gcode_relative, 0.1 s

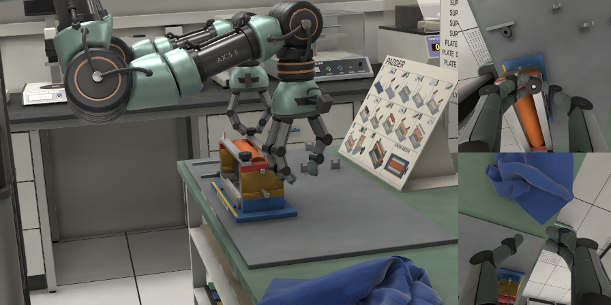R 421 -339 1016, 0 -1 -100, -93 -36 0, 36, tips 0 -27 145, 12 26 147, -12 26 147. L 472 228 974, 0 0 -100, 97 -26 0, 18, tips 0 19 145, 12 -16 147, -12 -17 146. Base. Camera 84 -1488 1332, 19 96 -23, 98 -20 -5

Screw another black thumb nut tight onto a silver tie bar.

T2 G91 G1 X-0.1 Y-0.4 Z-0.3 A0.0 B0.1 C-10.0 S2.1
T2 M100 (index) 0.0 1.0 -0.2
T2 M100 (middle) 0.0 1.0 -0.4
